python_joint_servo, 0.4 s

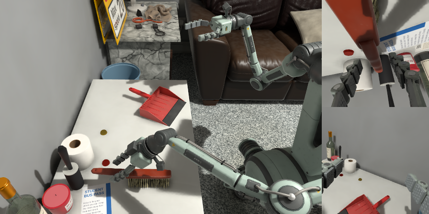R joints -4 38 61 133 -100 72 -8, 457 -452 380, 98 17 -9, 17 -99 -3, 116. L joints 72 5 -77 57 38 -57 48, 812 -56 79, 67 -14 -73, 19 98 0, 56. Torso joints 59. Camera 744 424 782, -14 -74 -66, -98 18 0
right.servo_j([-0.078, 0.657, 1.073, 2.319, -1.749, 1.252, -0.146])
right.gripper.move(0.116)
left.servo_j([1.264, 0.086, -1.346, 0.992, 0.671, -0.996, 0.845])
left.gripper.move(0.056)
torso.move(0.059)

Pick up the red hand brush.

right.servo_j([-0.078, 0.656, 1.073, 2.318, -1.748, 1.252, -0.147])
left.servo_j([1.252, 0.068, -1.347, 0.948, 0.665, -0.966, 0.834])
